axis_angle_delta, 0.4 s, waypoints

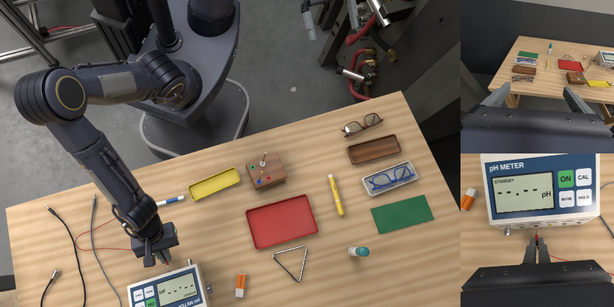R 238 -624 31, 31 -39 -87, -78 -63 0, 5. L 446 76 240, 56 -68 -47, -76 -64 2, 110. Camera 396 -542 1022, -10 25 -96, 93 36 0

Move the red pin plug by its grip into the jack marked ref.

right position: 0.4 -0.4 -0.1; gripper: 0.0
left position: 0.0 0.0 0.0; rotation: -0.78 -0.62 -0.05 0.1
